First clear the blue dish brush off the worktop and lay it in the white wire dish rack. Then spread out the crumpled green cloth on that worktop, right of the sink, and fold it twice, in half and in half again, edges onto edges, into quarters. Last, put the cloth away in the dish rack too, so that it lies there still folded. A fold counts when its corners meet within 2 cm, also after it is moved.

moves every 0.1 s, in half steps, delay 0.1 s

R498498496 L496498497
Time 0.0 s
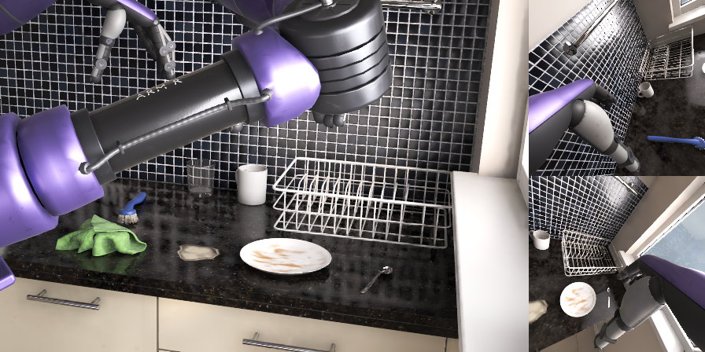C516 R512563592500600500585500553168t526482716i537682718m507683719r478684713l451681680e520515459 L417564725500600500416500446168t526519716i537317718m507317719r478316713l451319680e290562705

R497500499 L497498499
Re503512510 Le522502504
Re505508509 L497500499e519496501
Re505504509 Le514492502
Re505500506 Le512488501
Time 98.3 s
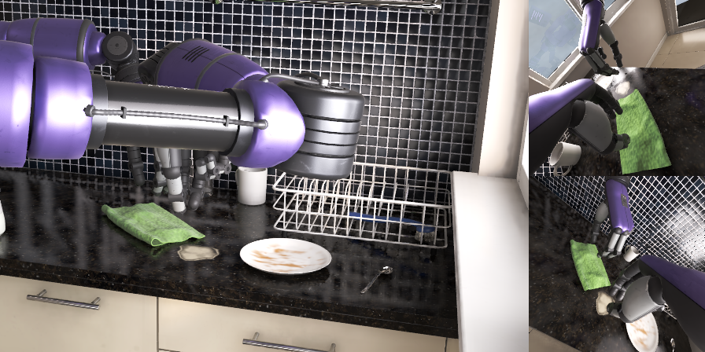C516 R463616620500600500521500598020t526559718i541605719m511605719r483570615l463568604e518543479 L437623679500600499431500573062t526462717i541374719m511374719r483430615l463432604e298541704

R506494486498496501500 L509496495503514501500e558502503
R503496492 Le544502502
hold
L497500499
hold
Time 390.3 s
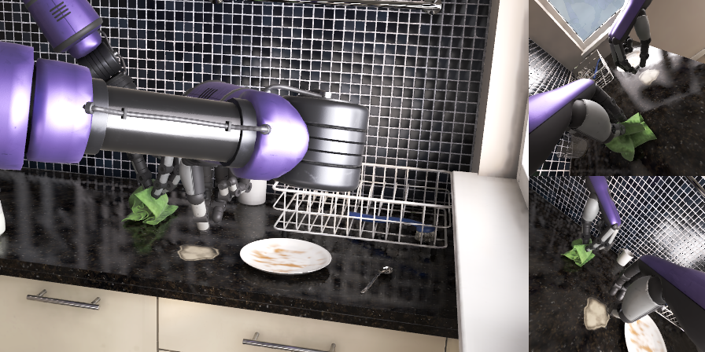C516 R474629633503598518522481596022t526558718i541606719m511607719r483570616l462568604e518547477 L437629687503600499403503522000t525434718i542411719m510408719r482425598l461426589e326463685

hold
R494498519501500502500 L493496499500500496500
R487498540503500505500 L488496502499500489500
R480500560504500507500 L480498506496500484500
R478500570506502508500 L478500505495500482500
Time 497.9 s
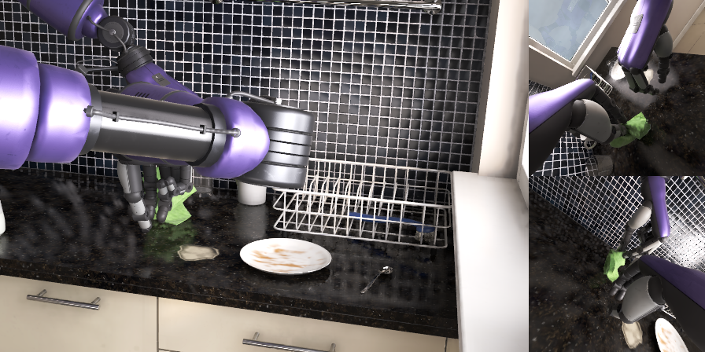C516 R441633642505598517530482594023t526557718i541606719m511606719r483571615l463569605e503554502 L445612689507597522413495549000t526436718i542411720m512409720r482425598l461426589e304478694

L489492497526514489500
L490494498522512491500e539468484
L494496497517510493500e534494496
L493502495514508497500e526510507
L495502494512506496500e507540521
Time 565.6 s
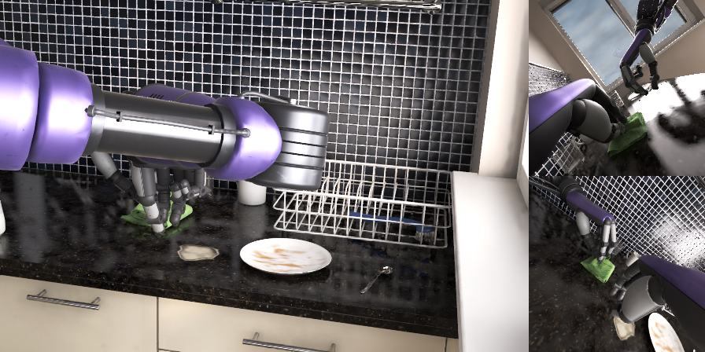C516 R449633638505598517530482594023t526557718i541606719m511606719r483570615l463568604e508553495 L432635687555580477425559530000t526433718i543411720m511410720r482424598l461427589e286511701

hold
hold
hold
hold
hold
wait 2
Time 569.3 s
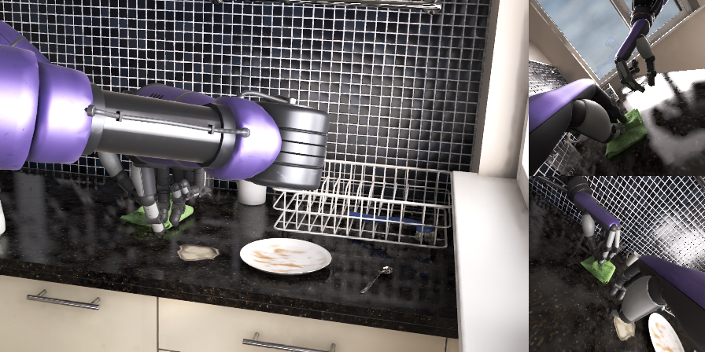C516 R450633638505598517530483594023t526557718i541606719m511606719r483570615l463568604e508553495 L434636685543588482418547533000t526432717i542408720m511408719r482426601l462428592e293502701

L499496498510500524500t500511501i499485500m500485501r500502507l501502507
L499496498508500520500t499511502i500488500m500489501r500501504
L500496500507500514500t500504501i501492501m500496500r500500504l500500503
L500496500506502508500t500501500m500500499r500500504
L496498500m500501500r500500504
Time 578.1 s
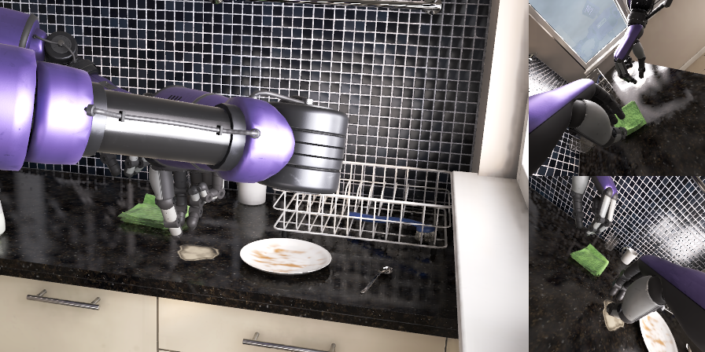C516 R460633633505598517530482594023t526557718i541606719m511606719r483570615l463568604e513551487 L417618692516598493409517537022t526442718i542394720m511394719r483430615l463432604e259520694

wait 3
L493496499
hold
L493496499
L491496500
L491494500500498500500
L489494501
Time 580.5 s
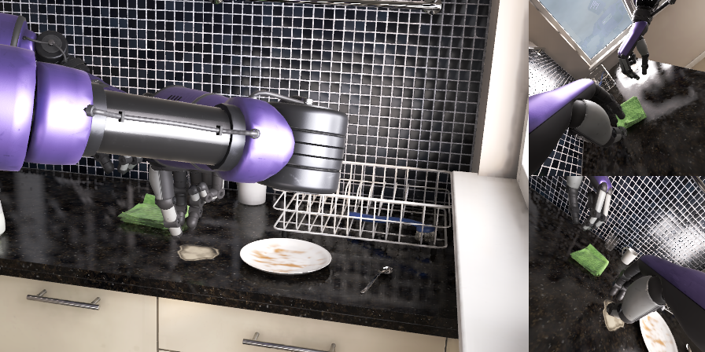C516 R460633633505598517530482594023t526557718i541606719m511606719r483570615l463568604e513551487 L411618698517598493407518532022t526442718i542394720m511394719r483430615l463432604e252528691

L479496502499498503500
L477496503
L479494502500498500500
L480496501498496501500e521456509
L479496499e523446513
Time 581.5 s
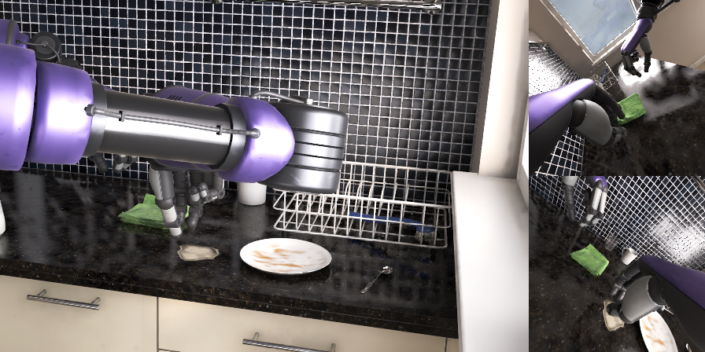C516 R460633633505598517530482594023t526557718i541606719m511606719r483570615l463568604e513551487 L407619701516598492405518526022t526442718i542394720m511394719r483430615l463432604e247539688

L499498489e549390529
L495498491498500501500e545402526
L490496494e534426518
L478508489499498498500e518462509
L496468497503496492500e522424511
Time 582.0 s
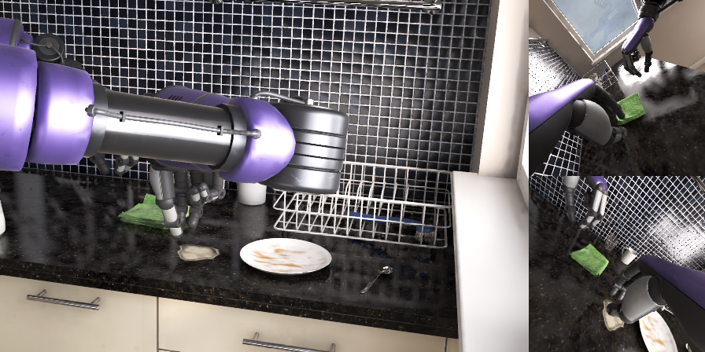C516 R460633633505598517530482594023t526557718i541606719m511606719r483570615l463568604e513551487 L408620700515598491405517526022t526442718i542394720m511394719r483430615l463432604e249534689

Re499506498 L490470503501496493500e519420510
Re502510499 L479480507501496497500e516428510
Re502516499 L450528495496494505500e504466503
L457510500496494500500e497484499
L457506491494494501500e492520497
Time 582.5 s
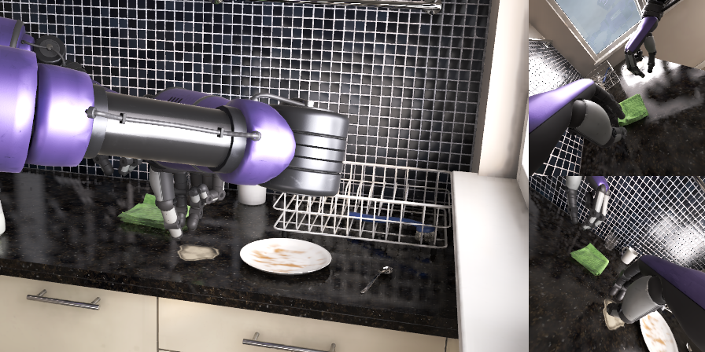C516 R460633633505598517530482594023t526557718i541606719m511606719r483570615l463568604e513552487 L410620702518598491405519523022t526442718i542394720m511394719r483430615l463432604e251520690

L472510481e495574498
L487514480496500500500e495600503
L494510485496502500500
L498500488
L498496488499500498500e505592504
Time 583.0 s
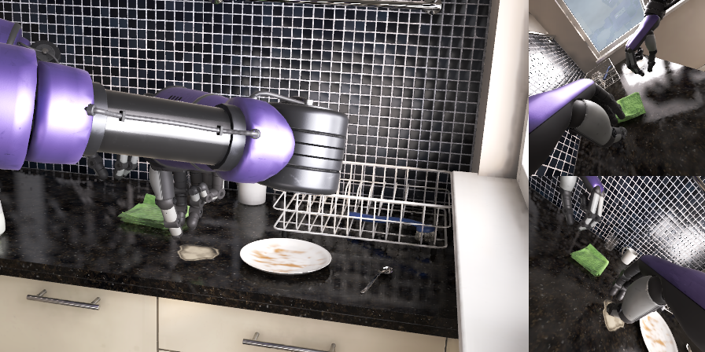C516 R460633633505598517530483594023t526557718i541606719m511606719r483570615l463568604e513551487 L408623700518598487404520520022t526442718i542394720m511394719r483430615l463432604e250524690

L500500487498500496500e509586504
L505500488498500496500e515580508
L507502487497500499500
L509502486497500499500
L509504486497502499500
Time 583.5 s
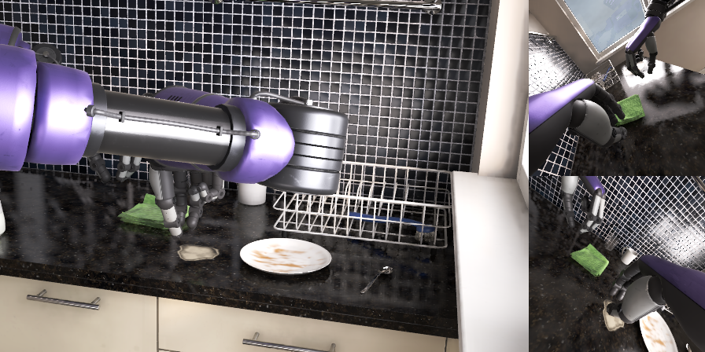C516 R460633633505598517530482594023t526557718i541606719m511606719r483570615l463568604e513551487 L410624697519597485404521519022t526442718i542394720m511394719r483430615l463432604e250531690

L508502489e526560511
L510502488499502498500e529552512
L513498486499502498500
L512500485
L510504485497500499500
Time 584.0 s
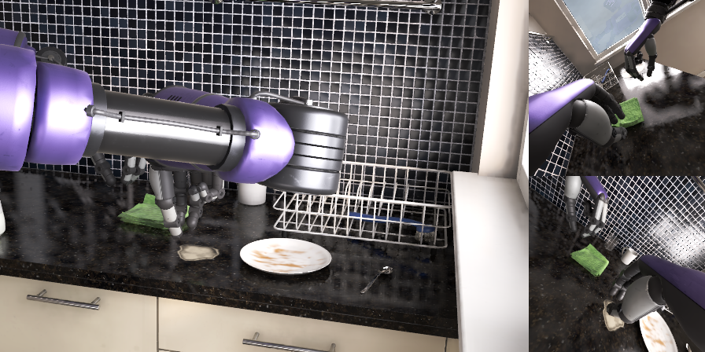C516 R460633633505598517530482594023t526557718i541606719m511606719r483570615l463568604e513551487 L414625694518597483404522520022t526442718i542394720m511394719r483430615l463432604e253536691

L510502485499502498500e533544512
L510498485499502498500e537534515
L515496485499502498500e537534515
L515498485500502500500e540534515
L515498485500502500500e541534514
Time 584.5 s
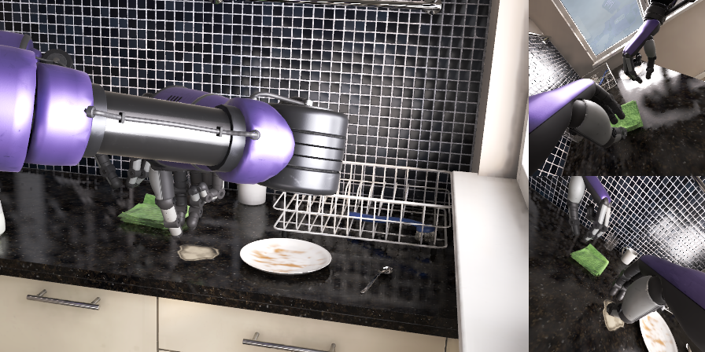C516 R460633633505598517530482594023t526557718i541606719m511606719r483570615l463568604e513552487 L418626690518597481405522522022t526442718i542394720m511394719r483430615l463432604e256539693

L513498486500502500500e541532514
L512498485500502500500e541528514
L515496485500504500500e540524515
L515496485e541524514
L514496488502502499500e541520514
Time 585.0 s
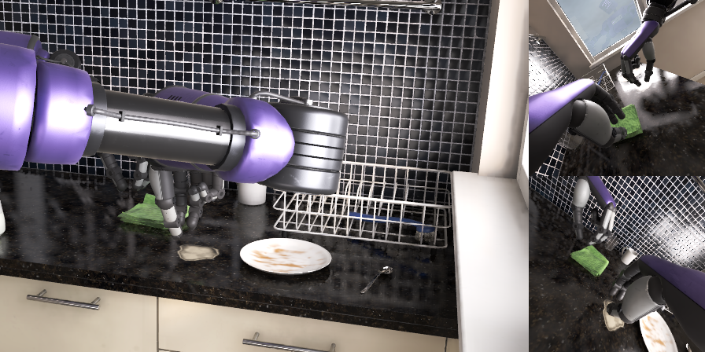C516 R460633633505598517530482594023t526557718i541606719m511606719r483570615l463568604e513551487 L423626687516597481405521524022t526442718i542394720m511394719r483430615l463432604e261540694

L513496486502502499500e541516514
L513494486502504499500e544516515
L513494486e546518514
L512494489501502502500e544512515
L511496490503502501500e546512514
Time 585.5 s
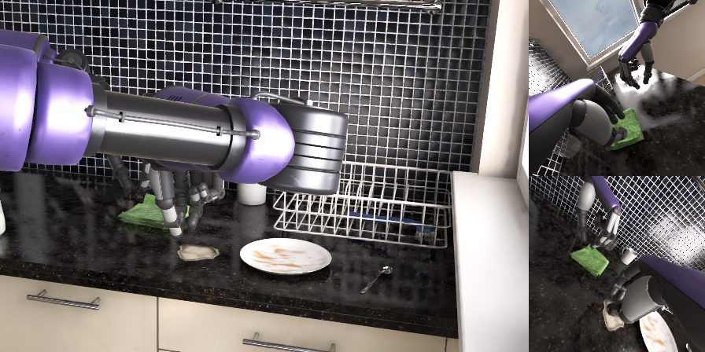C516 R460633633505598517530482594023t526557718i541606719m511606719r483570615l463568604e513551487 L427625683515597481406520527022t526442718i542394720m511394719r483430615l463432604e266540696

L513494491503504501500e546512514
L512494489e546508514
L511494490503502501500e546504514
L509494491503502501500e543502514
L510492493503502501500e543502514
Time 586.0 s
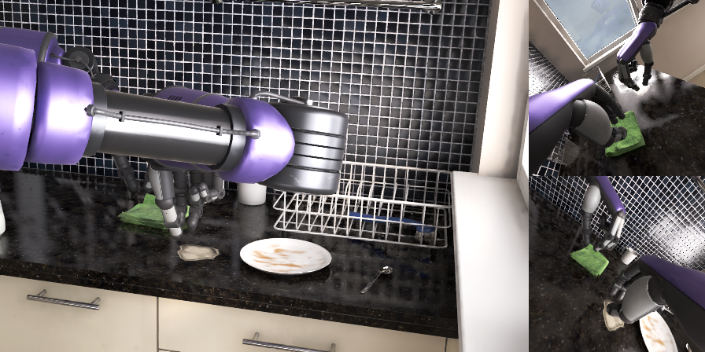C516 R460633633505598517530482594023t526557718i541606719m511606719r483570615l463568604e513551487 L430624681513598483406518530022t526442718i542394720m511394719r483430615l463432604e271539698

L508492494503502501500e545504513
L508492494504504500500e545500513
L508492494504502500500e545496513
L506494495504502503500e540494513
L505492497e542496512
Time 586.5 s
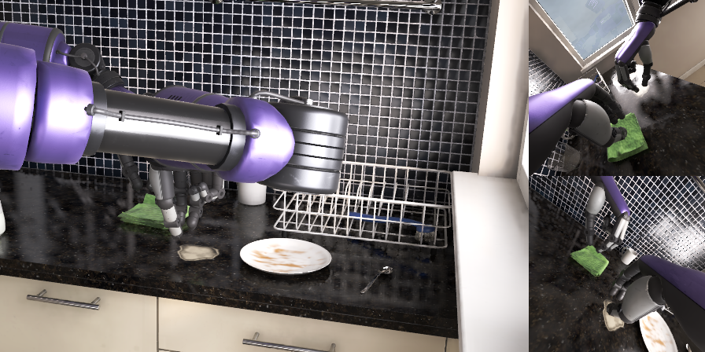C516 R460633633505598517530482594023t526557718i541606719m511606719r483570615l463568604e513551487 L433623680511598485407515533022t526442718i542394720m511394719r483430615l463432604e275536700

L505492497503502501500e540496511
L505492497504502500500e544498511
L504494495505502502500e540494511
L504492498504502503500e544492511
L504492500504502503500e544492511
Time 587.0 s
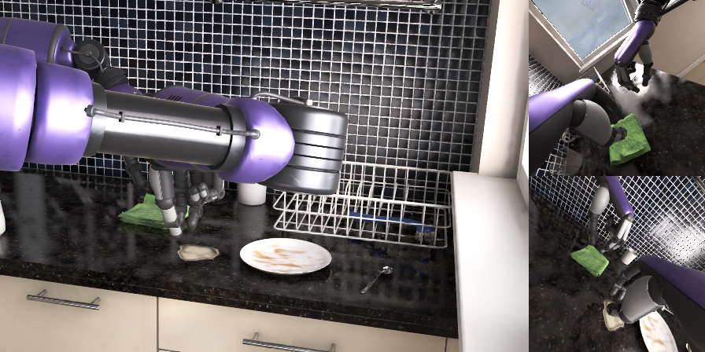C516 R460633633505598517530482594023t526557718i541606719m511606719r483570615l463568604e513551487 L435622680509599488407513535022t526442718i542394720m511394719r483430615l463432604e278533701

L503492501e541490510
L502494499503502501500e539494509
L503492501504502500500e539490509
L502492499505500502500
L500492500504500503500
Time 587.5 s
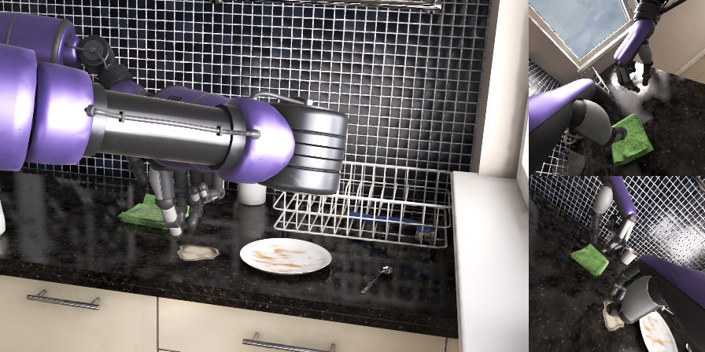C516 R460633633505598517530482594023t526557718i541606719m511606719r483570615l463568604e513552487 L436620681507599491408510537022t526442718i542394720m511394719r483430615l463432604e280529701

L501492502504500503500e539488509
L501492502e540486508
L501492502503502501500e540490508
L499492503503502501500e536492508
L498494501503500501500e533492507
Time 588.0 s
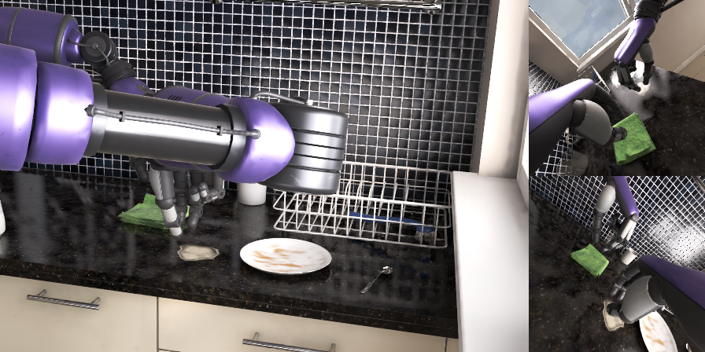C516 R460633633505598517530482594023t526557718i541606719m511606719r483570615l463568604e513551487 L437619681506600494408508538022t526442718i542394720m511394719r483430615l463432604e282526702

L499494503503500501500e533494507
L498494501504500503500e537492506
L498494501504500503500e537492506
L500494500e535492507
L499494503503500501500e532492506
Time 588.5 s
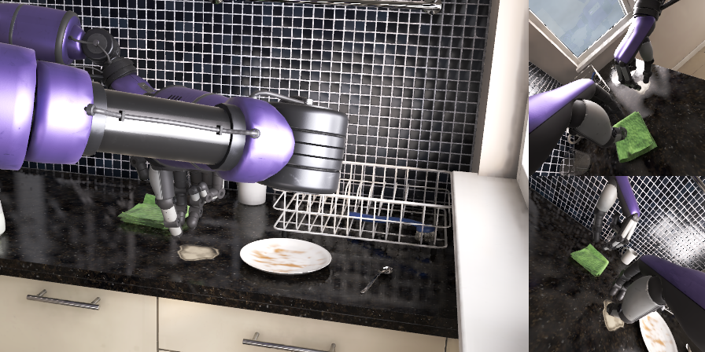C516 R460633633505598517530482594023t526557718i541606719m511606719r483570615l463568604e513551487 L437618683504600496407505537022t526442718i542394720m511394719r483430615l463432604e283524702

Le535492507
L498494501503502501500
L498496501
L496498502
hold
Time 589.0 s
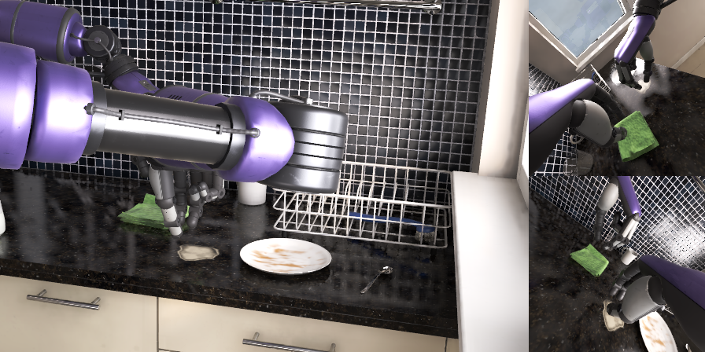C516 R460633633505598517530482594023t526557718i541606719m511606719r483570615l463568604e513551487 L437617683504600498408504538022t526442718i542394720m511394719r483430615l463432604e284523702

L497496499503498501500e530490505
L497496499
hold
hold
hold
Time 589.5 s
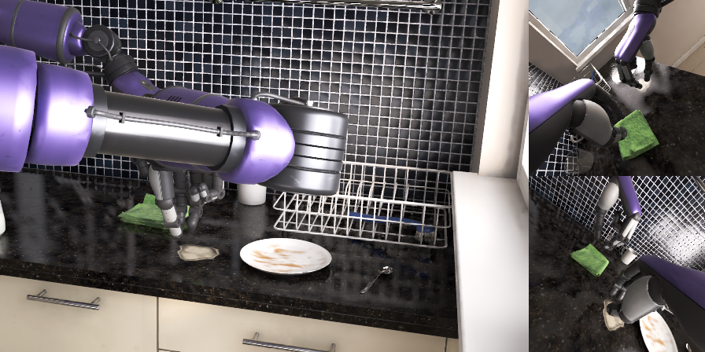C516 R460633633505598517530482594023t526557718i541606719m511606719r483570615l463568604e513551487 L437617684503600499407503538022t526442718i542394720m511394719r483430615l463432604e284521702

hold
hold
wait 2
L498498496
hold
hold
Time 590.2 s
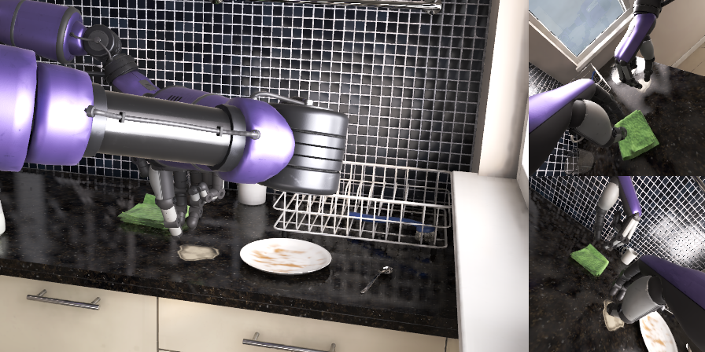C516 R460633633505598517530482594023t526557718i541606719m511606719r483570615l463568604e513551487 L437617684503600499407503538022t526442718i542394720m511394719r483430615l463432604e284522702

L514510493502500504500t500501500i500499500m500499500
L534522487502502508500t500510500i500490500m500490500
L547532482504502512500
L550536483506500512500
L544538481507500510500
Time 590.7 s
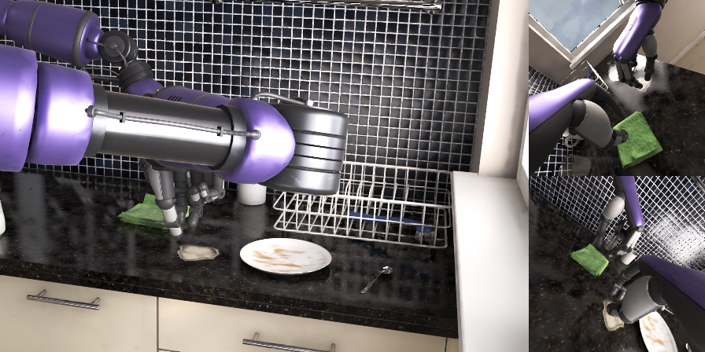C516 R460633633505598517530482594023t526557718i541606719m511606719r483570615l463568604e513552487 L445623681494600500408495538041t526452718i542384720m511384719r483430615l463432604e301519704

L540538481507500510500
L531536486508500507500e594498498
L522532491506500503500e575500497
L508518494504500500500
hold
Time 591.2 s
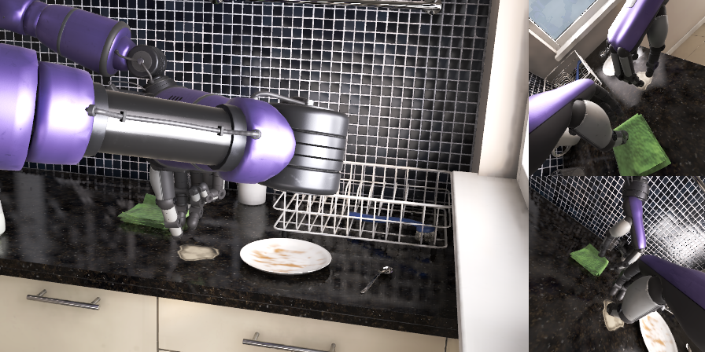C516 R460633633505598517530482594023t526557718i541606719m511606719r483570615l463568604e513551487 L453633678486599505409485538042t526452718i542384720m511384719r483430615l463432604e318517704

hold
hold
L499514498
L499532498501500502500
L496536497
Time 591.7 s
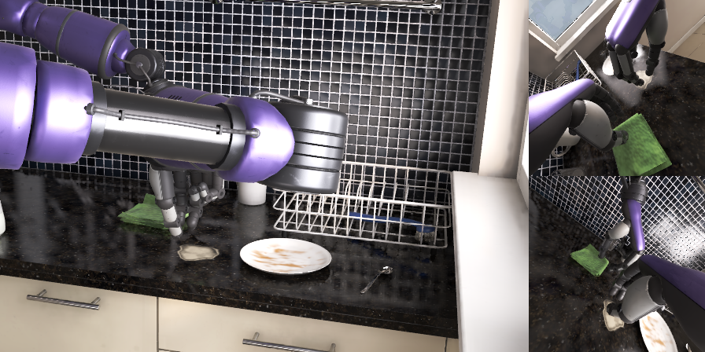C516 R460633633505598517530482594023t526557718i541606719m511606719r483570615l463568604e513551487 L453636678486599505409485538042t526452718i542384720m511384719r483430615l463432604e318518704

L497528499
L497518499
L496516497
L496510497
hold
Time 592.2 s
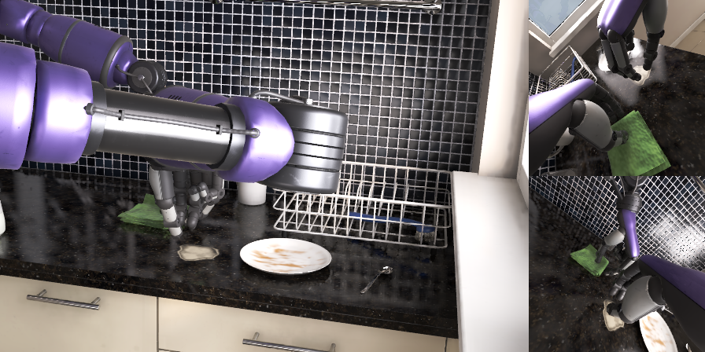C516 R460633633505598517530482594023t526557718i541606719m511606719r483570615l463568604e513551487 L453642678486599505409485538042t526452718i542384720m511384719r483430615l463432604e320521704

Lt501500500
hold
Lt501495500i500505500m500505500
L496500500i500506500
L492500502i500506500m500506500
L491500500t500495500i500506500m500506500
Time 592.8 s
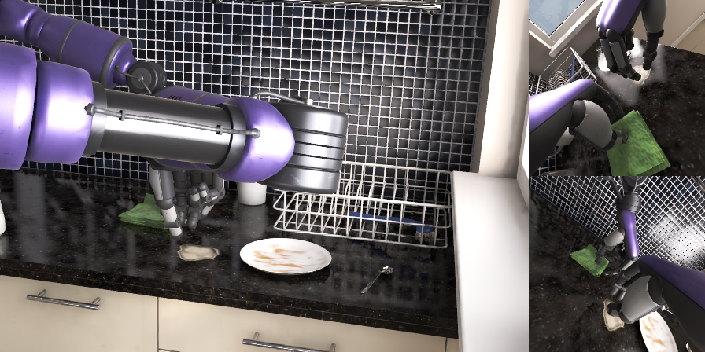C516 R460633633505598517530482594023t526557718i541606719m511606719r483570615l463568604e513551487 L452642679486599506409485538034t526449718i542389720m511388719r483430615l463432604e319521704

L491500500501500502500t500495500i500506500m500506500
L491500500i500506500m500506500
L492498502t500496500i500506500m500506500
L490498503t500495500i500506500m500506500
L490498503499500498500t500495500i499507500m500506500
